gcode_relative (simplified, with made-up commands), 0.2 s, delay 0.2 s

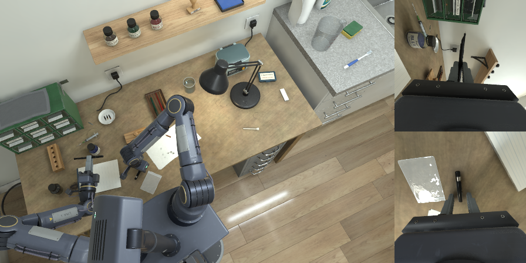R 373 -60 3, -1 0 -100, 85 52 -1, 30. L 495 105 153, 87 -50 -1, 1 0 100, 9. Base. Camera -122 -101 1416, 32 -20 -92, -57 -82 -2

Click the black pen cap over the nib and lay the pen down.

T1 G91 G1 X0.1 Y0.2 Z1.0 A0.1 B-0.2 C0.0 S0.2
T2 G91 G1 X0.0 Y0.0 Z0.0 A0.0 B0.0 C0.0 S0.0
